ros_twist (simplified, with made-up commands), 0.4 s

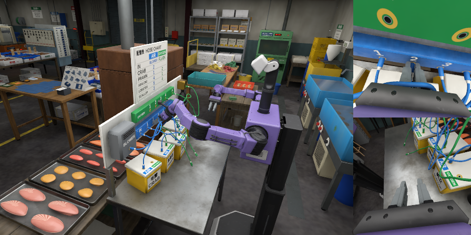R 424 -387 230, 8 76 -64, 100 -9 1, 28. L 698 90 278, 72 0 -69, 0 -100 0, 12. Base. Camera 104 1254 929, 32 -84 -43, -93 -37 3

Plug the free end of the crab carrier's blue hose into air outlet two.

right_twist: {linear: {x: 0.000, y: 0.000, z: 0.000}, angular: {x: 0.00, y: 0.00, z: 0.00}}
right_gripper: {position: 0.028}
left_twist: {linear: {x: -0.029, y: -0.001, z: 0.004}, angular: {x: -0.01, y: -0.12, z: 0.00}}
left_gripper: {position: 0.000}
cmd_vel: {linear: {x: 0.000, y: 0.000}, angular: {z: 0.000}}
